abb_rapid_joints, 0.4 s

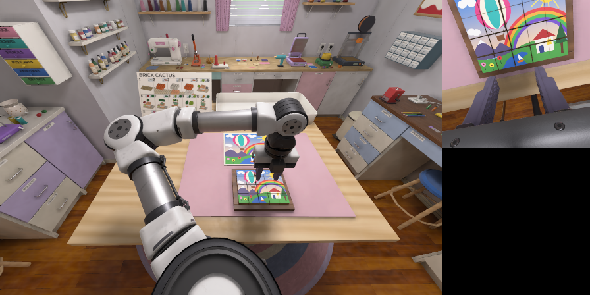R joints -37 99 71 133 71 97 86, 523 -170 162, 0 -1 -100, -7 -100 1, 46. Torso joints 642. Base. Camera 251 -5 576, 71 -5 -71, -7 -100 0
MoveAbsJ [-37.3,98.9,71.4,133.0,70.9,96.9,85.6], vmax, fine, tool0;
g_MoveTo 46.1;
Set_torso [641.8];
Set_base [0.0,0.0,0.0];

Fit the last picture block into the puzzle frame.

MoveAbsJ [-37.7,99.3,69.9,133.1,69.3,97.6,85.5], vmax, fine, tool0;
Set_base [0.1,-0.2,0.0];
